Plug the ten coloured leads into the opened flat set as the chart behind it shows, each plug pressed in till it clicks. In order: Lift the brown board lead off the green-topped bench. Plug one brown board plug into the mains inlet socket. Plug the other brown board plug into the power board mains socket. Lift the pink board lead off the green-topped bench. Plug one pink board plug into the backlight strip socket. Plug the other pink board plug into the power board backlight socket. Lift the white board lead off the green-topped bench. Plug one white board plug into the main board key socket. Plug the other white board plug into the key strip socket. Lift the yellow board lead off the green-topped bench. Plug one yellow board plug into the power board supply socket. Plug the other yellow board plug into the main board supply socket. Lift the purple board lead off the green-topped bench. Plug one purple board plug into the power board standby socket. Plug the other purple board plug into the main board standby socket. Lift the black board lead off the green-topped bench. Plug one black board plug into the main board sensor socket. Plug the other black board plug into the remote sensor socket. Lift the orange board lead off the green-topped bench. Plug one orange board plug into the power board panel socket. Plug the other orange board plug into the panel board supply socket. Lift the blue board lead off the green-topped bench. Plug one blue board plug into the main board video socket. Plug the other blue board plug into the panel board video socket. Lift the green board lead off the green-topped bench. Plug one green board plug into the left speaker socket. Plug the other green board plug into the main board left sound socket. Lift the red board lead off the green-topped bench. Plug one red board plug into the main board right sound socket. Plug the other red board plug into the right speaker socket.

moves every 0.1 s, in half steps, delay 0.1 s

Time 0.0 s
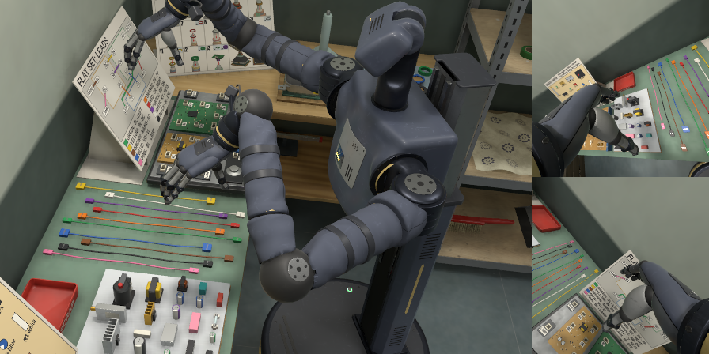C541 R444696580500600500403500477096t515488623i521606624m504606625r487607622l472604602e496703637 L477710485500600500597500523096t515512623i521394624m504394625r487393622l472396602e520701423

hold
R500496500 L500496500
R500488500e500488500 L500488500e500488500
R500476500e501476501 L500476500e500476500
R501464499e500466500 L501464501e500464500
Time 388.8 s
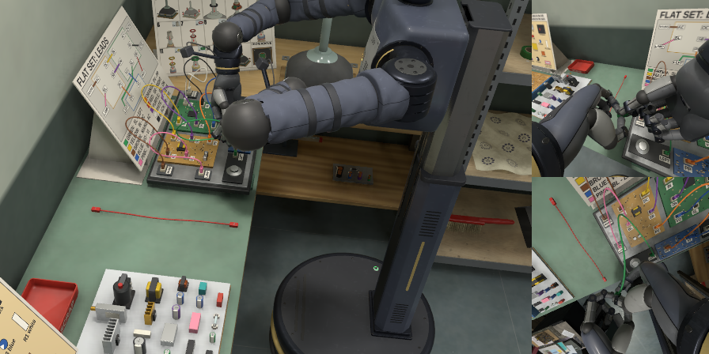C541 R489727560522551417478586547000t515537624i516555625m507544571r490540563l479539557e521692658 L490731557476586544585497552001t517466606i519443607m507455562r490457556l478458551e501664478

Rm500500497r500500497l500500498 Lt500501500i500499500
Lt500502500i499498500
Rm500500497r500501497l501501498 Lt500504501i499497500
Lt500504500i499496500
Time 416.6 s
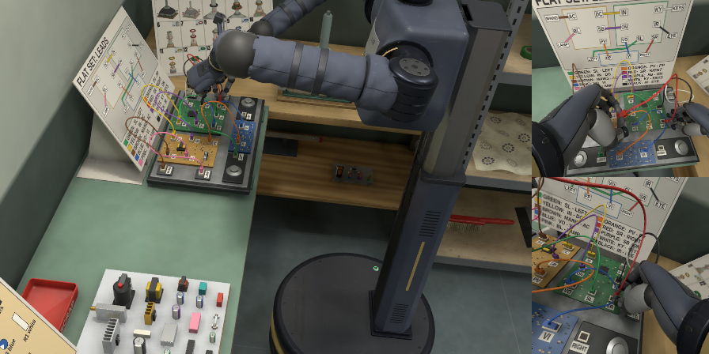C541 R481762650494594467401499515000t515536624i516554626m506545563r490543556l478542551e571681698 L474730612520584550595471512002t518466606i519443607m507455563r489457556l478458551e496650517

hold
R499500499
R500500500
hold
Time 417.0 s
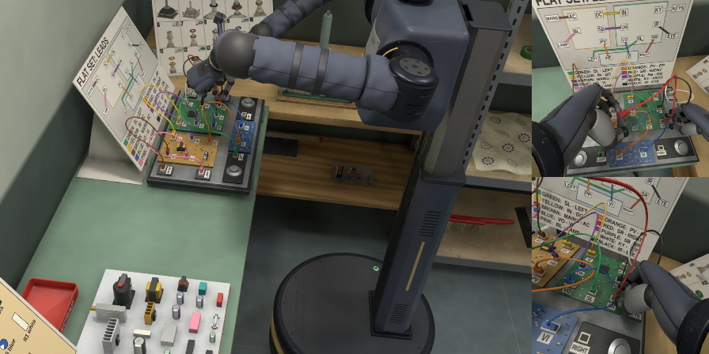C541 R481762650493594467401498515000t515536624i516554626m506545563r490543556l478542551e570681698 L475730612519584551595471512002t518466606i519443607m507455563r489457556l478458551e496650517

hold
R500500503
R500498506
R501498510
R502498511
R502498514
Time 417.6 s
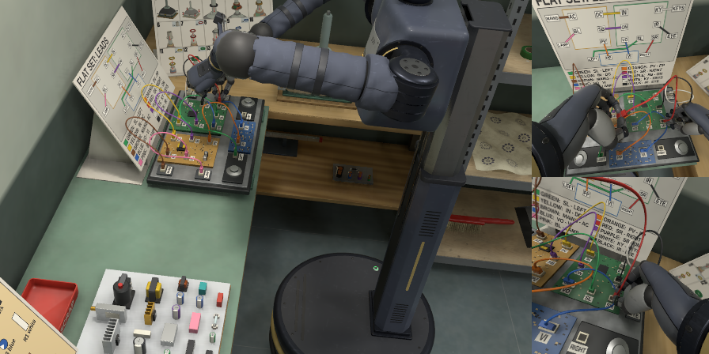C541 R481762651493594467401498515000t515536624i516554626m506545563r490543556l478542551e571681699 L474730612519584551595471512002t518466606i519443607m507455563r489457556l478458551e496650517

R502498514
R501500510
hold
hold
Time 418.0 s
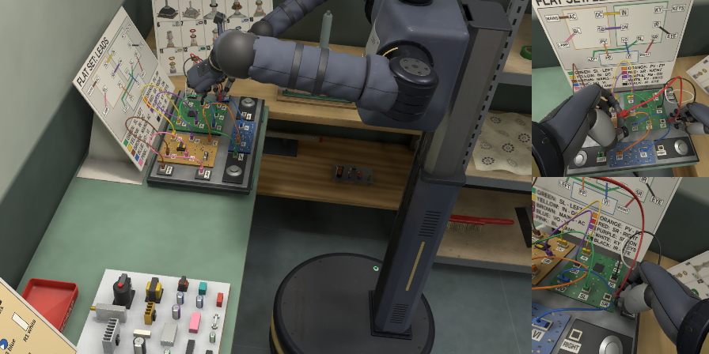C541 R481762654493594467401498515000t515536624i516554626m506545563r490543556l478542551e572680699 L475730612519584551595471512002t518466606i519443607m507455563r489457556l478458551e496650517

R500500500
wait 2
R500500503
R501500507
R502500509
R502498511
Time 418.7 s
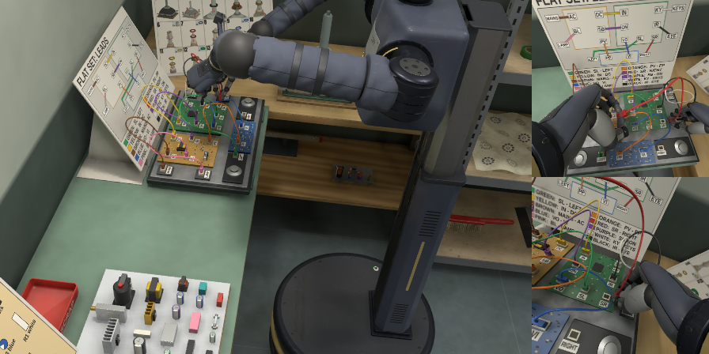C541 R481762655493594467401498515000t515536624i516554626m506545563r490543556l478542551e572679699 L474730612519584551595471512002t518466606i519443607m507455563r489457556l478458551e496650517

R501498510
R501498510
hold
hold
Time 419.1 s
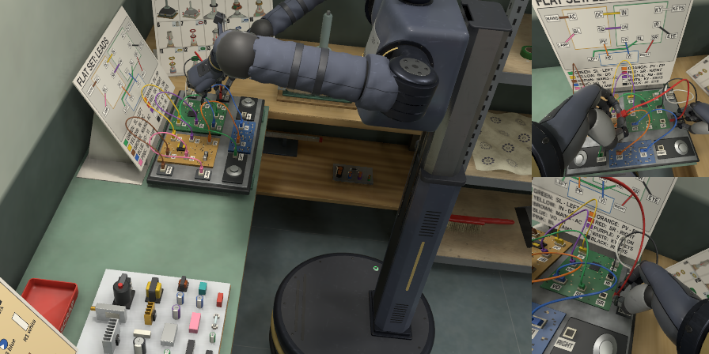C541 R482762657493594467401498515000t515536624i516554626m506545563r490543556l478542551e572678699 L475730612519584551595471512002t518466606i519443607m507455563r489457556l478458551e496650517

hold
hold
R499500493
R499500487
R498502480
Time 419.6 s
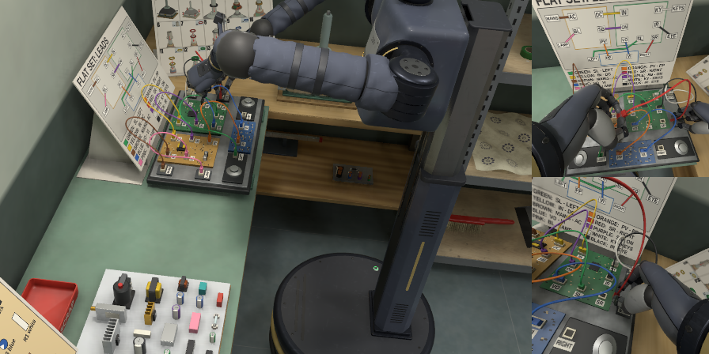C541 R481762656493594467401498515000t515536624i516554626m506545563r490543556l478542551e572679699 L475730612519584551595471512002t518466606i519443607m507455563r489457556l478458551e496650517

R498502477
R498500477
R498498480
R499500484
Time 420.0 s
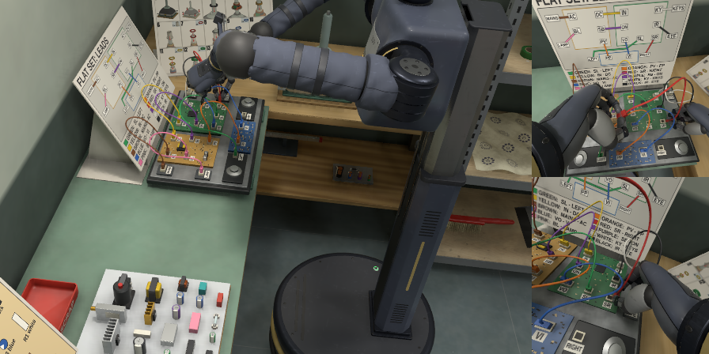C541 R481762651493594467401498515000t515536624i516554626m506545563r490543556l478542551e571681699 L475730612519584551595471512002t518466606i519443607m507455563r489457556l478458551e496650517

R501502489
hold
hold
hold
R502502496504508504500
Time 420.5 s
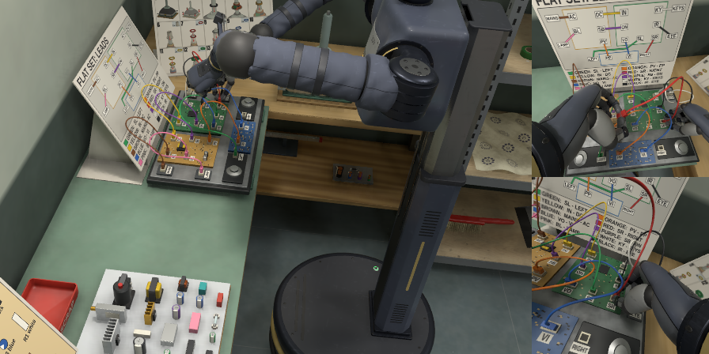C541 R481762650493594467401498515000t515536624i516554626m506545563r490543556l478542551e571682698 L475730612519584551595471512002t518466606i519443607m507455563r489457556l478458551e496650517

R502506493505516509500
R502508493504512507500
R500508497
R500508500
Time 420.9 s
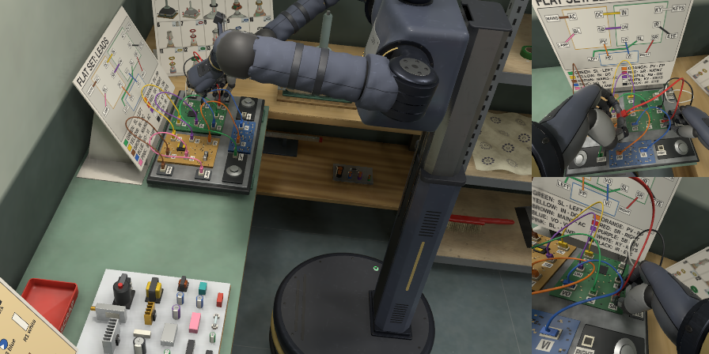C541 R481764649487595470403494523000t515536624i516554626m506545563r490543556l478542551e572685697 L475730612519584551595471512002t518466606i519443607m507455563r489457556l478458551e496650517

R500508500
R500506500
R501508499
hold
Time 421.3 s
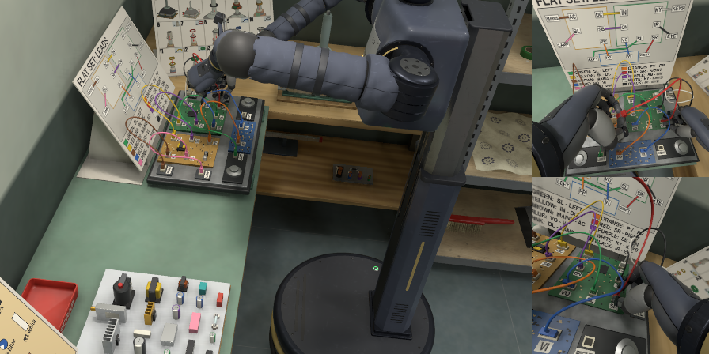C541 R481765649487595470403493523000t515536624i516554626m506545563r490543556l478542551e572686697 L475730612519584551595471512002t518466606i519443607m507455563r489457556l478458551e496650517

hold
R500500500
R501494501
R501494501
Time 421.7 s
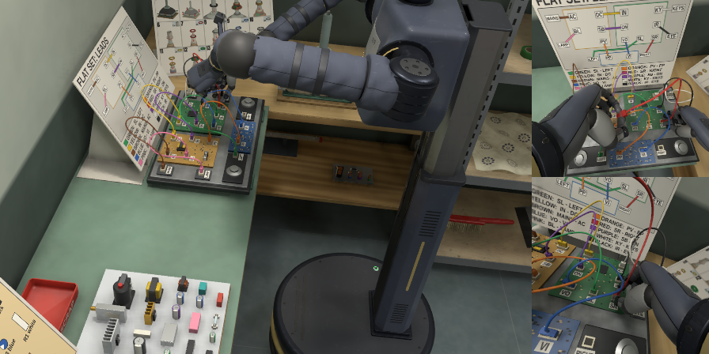C541 R481764649487595470403494523000t515536624i516554626m506545563r490543556l478542551e572686697 L475730612519584551595471512002t518466606i519443607m507455563r489457556l478458551e496650517

R500494503
R500498503
R501504501
R501508499
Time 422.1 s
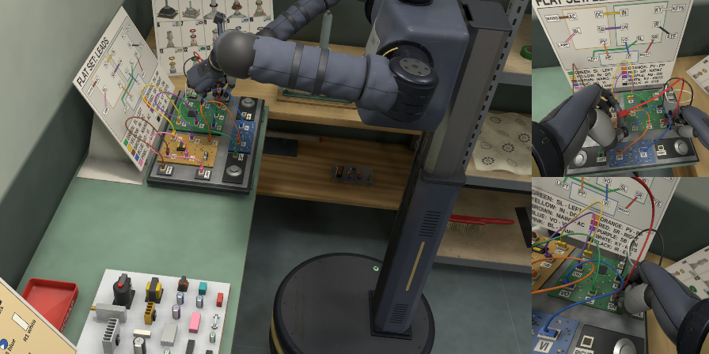C541 R481764650487595470403494523000t515536624i516554626m506545563r490543556l478542551e572685697 L475730612519584551595471512002t518466606i519443607m507455563r489457556l478458551e496650517

R500508500e494498500
R500508500
hold
R501506499
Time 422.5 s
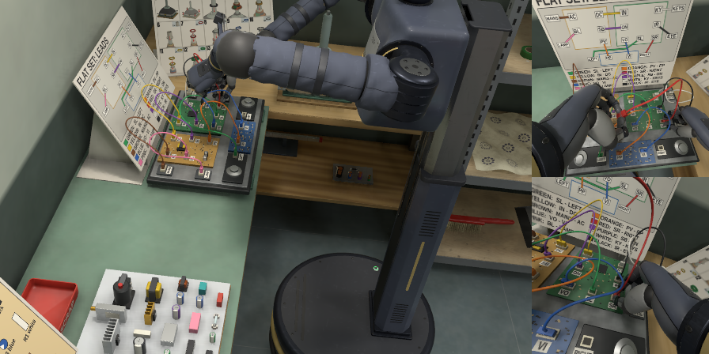C541 R481765649487595470403493523000t514536624i516554626m506545563r490543556l478542551e572685697 L475730612519584551595471512002t518466606i519443607m507455563r489457556l478458551e496650517

hold
hold
R501508501t502514496i503485494
R503512500t503520493i504479491
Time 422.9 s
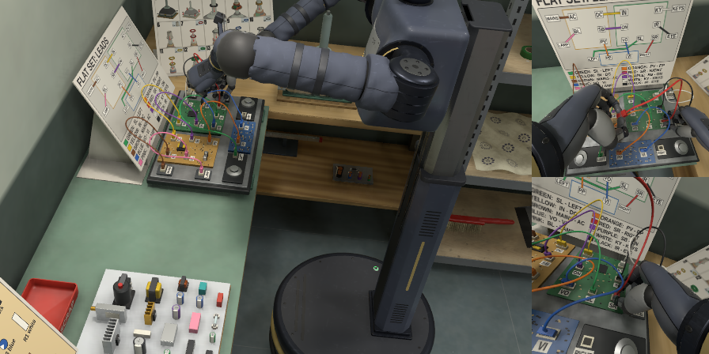C541 R481765649487595470403493523000t514536624i516554626m506545563r490543556l478542551e572685697 L475730612519584551595471512002t518466606i519443607m507455563r489457556l478458551e496650517

R503516500t503521492i504478490
R501520501
R501522501
R503520500
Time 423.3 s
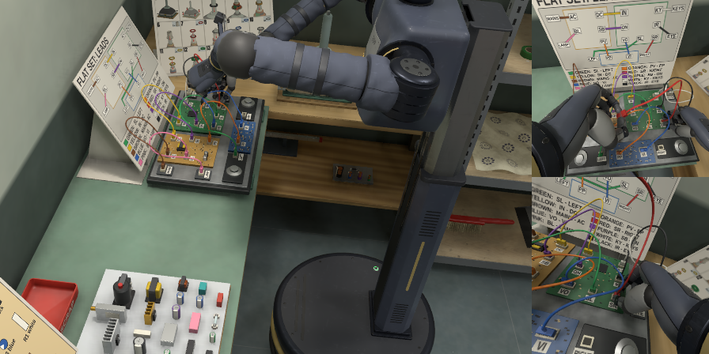C541 R481766650486595470403493522000t515537624i516554626m506545563r490543556l478542551e572686697 L475730612519584551595471512002t518466606i519443607m507455563r489457556l478458551e496650517

R503510500
R501506499
R501506499
hold
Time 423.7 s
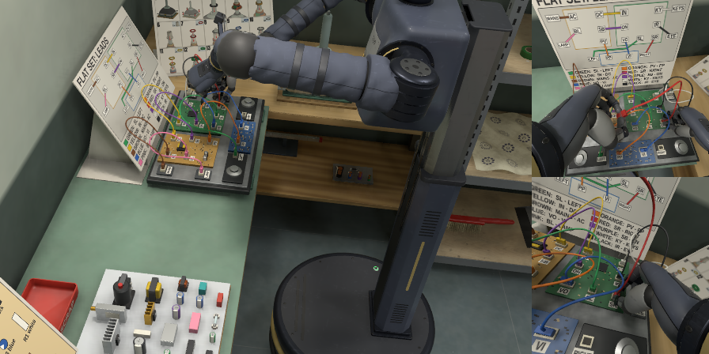C541 R481767650487595470403493523000t515537624i516554626m506545563r490543556l478542551e572686697 L475730612519584551595471512002t518466606i519443607m507455563r489457556l478458551e496651517

hold
Rt503518493i504481491m500500501r500500501
Rt501508497i501493496m500500502r500499502l501498503
Rt501496500i500506499m500499507r500498505l501498506
Rt501491501i499511500r500498508l501498507
Rt501490501i499511500m500500503l500499506
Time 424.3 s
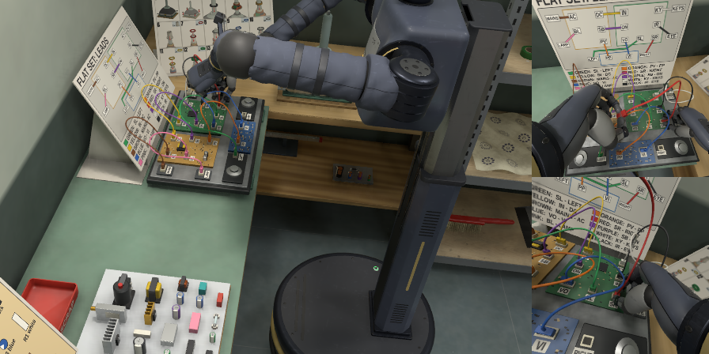C541 R481767649487595470403493522000t515535624i516557625m507544568r490541560l479540555e572686697 L475730612519584551595471512002t518466606i519443607m507455563r489457556l478458551e496650517

Rt500494501m500500502r500499505l500499504
Ri499502500m500500502r500500502l500500503
Rt499500500
R500492503m500500502l501500501
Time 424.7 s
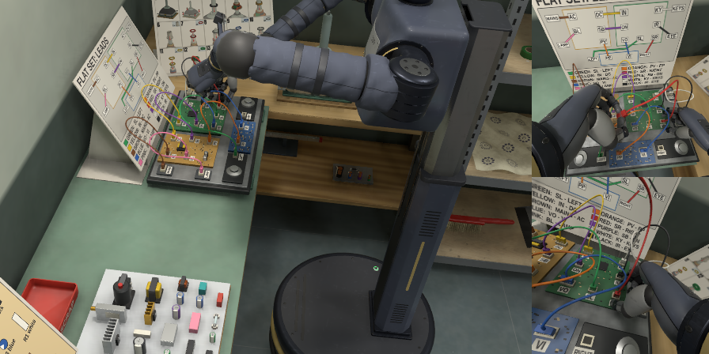C541 R481767649487595471403494523013t515527625i515566625m507544571r490540566l478539561e572686697 L475730612519584551595471512002t518466606i519443607m507455563r489457556l478458551e496650517

R501480510i500499500m500500502
R502464520496504496500m500500502 L501500501500496503500
R506446527489514485500l500500499 L503500503498490507500
R510428532483524475500 L505500506497484511500
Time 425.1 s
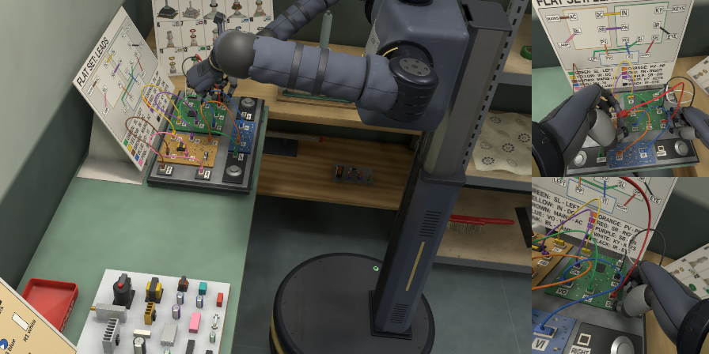C541 R482762652489594469403497525012t515528625i515566625m507543573r490540566l479539561e573680699 L474730612517584551595472515002t518466606i519443607m507455563r489457556l478458551e496650519

R512416532476532465500l500500499 L508500509496476517500e504514534
R510414518471538459500l500500499 L509500513495468521500e504536537
R507418493470540457500 L509502516493462522500t501495498e506556543
R501426465471540456500 L508502515495464521500e510556550
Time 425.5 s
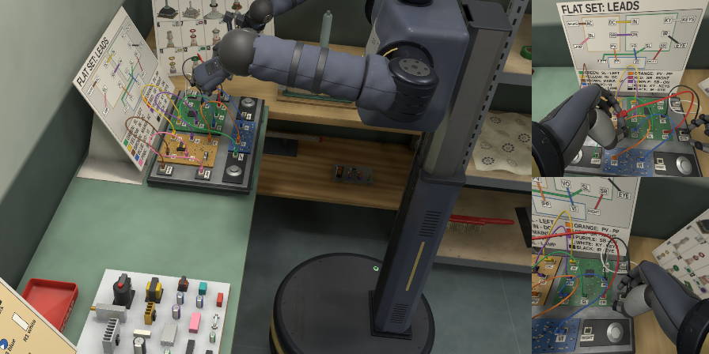C541 R485744657502588453416527547012t515528625i515565625m507543573r490540566l479539560e574672701 L475730614496587549593485534002t518466606i519443607m507455563r489457556l478458551e497657527

R492434437470540454500 L507502510498472518500e511550539
R486440421470540454500 L504500507498482513500e509538525
R484444413471538456500 L501500501498490507500e505526512
R483456406475534460500 L500500500500494503500
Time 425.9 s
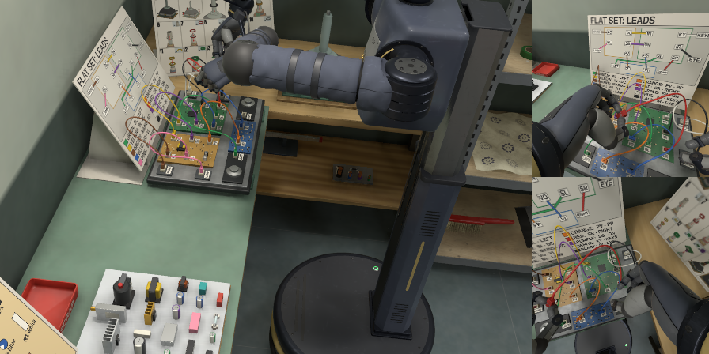C541 R483729643512573432447562558012t515528625i515565625m507543573r490540566l479539560e561674698 L476731617477587544586496551002t518466606i519443607m507455563r489457556l478458551e499665533

R483478403479528468500
R479498417487520479500e438518467
R471510440e449512470
R472510466499502499500
